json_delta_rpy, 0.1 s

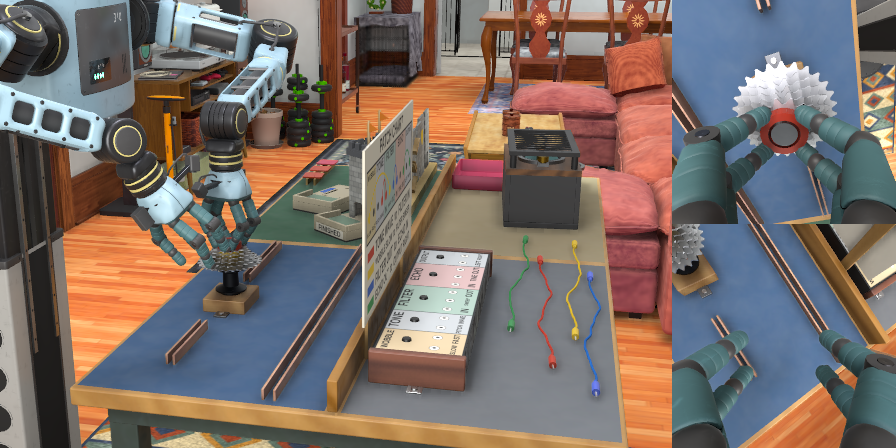R 374 -242 1008, 41 34 -85, 83 -54 18, 61, tips 19 -39 131, 19 39 131, -19 39 131, -19 -38 131. L 332 7 946, 1 0 -100, -95 30 0, 18, tips 20 16 129, 19 -18 130, -19 -17 130, -19 18 130. Base. Camera 908 -1579 1482, -22 93 -29, 97 23 -1

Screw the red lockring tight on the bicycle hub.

{"left": {"position": {"x": 0.5, "y": 0.0, "z": -0.1}, "rotation": {"roll": 0.0, "pitch": -0.2, "yaw": -1.4}, "grip": 0.03}}
